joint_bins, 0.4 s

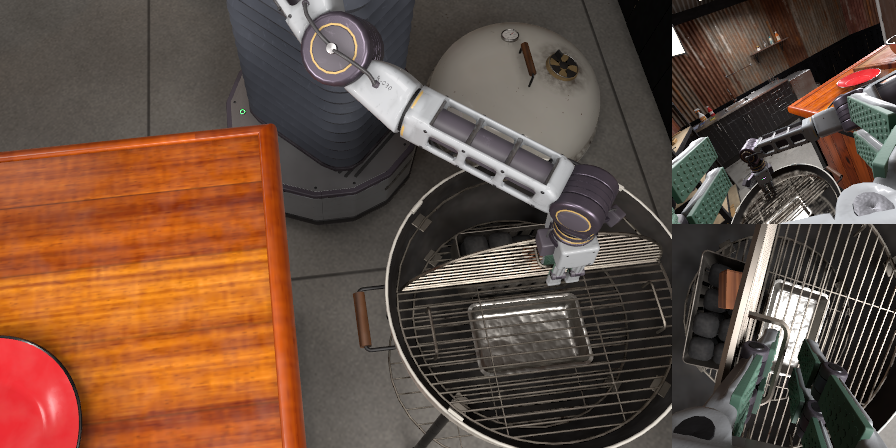R joints 65 21 -49 36 -128 78 -37, 793 -321 880, 15 4 -99, 70 -71 8, 22. L joints 26 18 -16 143 -113 67 -13, 414 -25 1314, 33 -94 -7, -94 -31 -15, 112. Torso joints 402. Camera 749 -850 1927, -26 31 -91, 78 62 -1

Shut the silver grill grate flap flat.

129 127 128 126 128 128 127 0 128 128 128 128 128 128 128 255 128
